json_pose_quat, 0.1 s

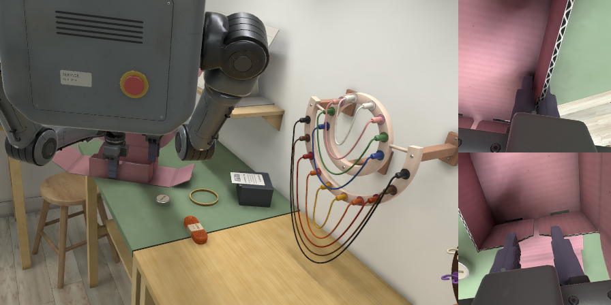R 541 -52 81, -1 2 -100, 99 -15 -2, 39. L 489 81 26, 1 3 -100, -99 13 0, 7. Base. Camera -748 -139 722, 90 -13 -42, -8 -99 13
{"right": {"position": [0.541, -0.052, 0.081], "rotation": [0.013, -0.757, -0.653, -0.002], "gripper": 0.039}, "left": {"position": [0.489, 0.081, 0.026], "rotation": [0.014, -0.659, 0.752, 0.010], "gripper": 0.007}, "base": [0.000, 0.000, 0.000]}

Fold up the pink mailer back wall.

{"right": {"position": [0.541, -0.053, 0.072], "rotation": [0.009, -0.760, -0.650, -0.004]}, "left": {"position": [0.490, 0.082, 0.026], "rotation": [0.014, -0.663, 0.748, 0.011], "gripper": 0.000}}
